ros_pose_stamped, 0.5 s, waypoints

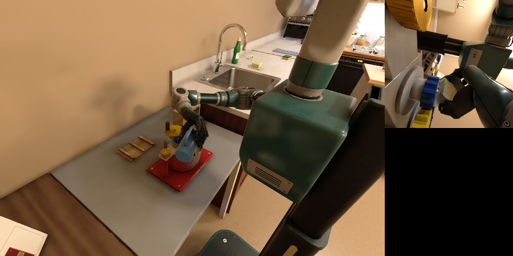R 324 40 187, -40 82 -42, -92 -35 18, 53, tips 15 13 124, 22 81 125, 4 82 126, -12 74 122, -28 76 109. Base. Camera -10 450 627, 51 -63 -58, -75 -66 7
pose: {position: {x: 0.3242, y: 0.0399, z: 0.1870}, orientation: {x: -0.666, y: 0.517, z: 0.482, w: 0.238}}
gripper: {position: 0.0531}
thumb: {thumb_x: 0.0148, thumb_y: 0.0132, thumb_z: 0.1243}
index: {index_x: 0.0215, index_y: 0.0808, index_z: 0.1252}
middle: {middle_x: 0.0038, middle_y: 0.0819, middle_z: 0.1256}
ring: {ring_x: -0.0121, ring_y: 0.0742, ring_z: 0.1218}
little: {little_x: -0.0277, little_y: 0.0763, little_z: 0.1092}
base: {forward: 0.0000, left: 0.0000, turn_left: 0.000}

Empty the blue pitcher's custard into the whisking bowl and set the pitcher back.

pose: {position: {x: 0.3264, y: 0.0351, z: 0.1916}, orientation: {x: -0.641, y: 0.493, z: 0.526, w: 0.265}}
gripper: {position: 0.0385}
thumb: {thumb_x: 0.0157, thumb_y: 0.0503, thumb_z: 0.1143}
index: {index_x: 0.0204, index_y: 0.0583, index_z: 0.1207}
middle: {middle_x: 0.0041, middle_y: 0.0682, middle_z: 0.1226}
ring: {ring_x: -0.0116, ring_y: 0.0720, ring_z: 0.1215}
little: {little_x: -0.0276, little_y: 0.0762, little_z: 0.1092}
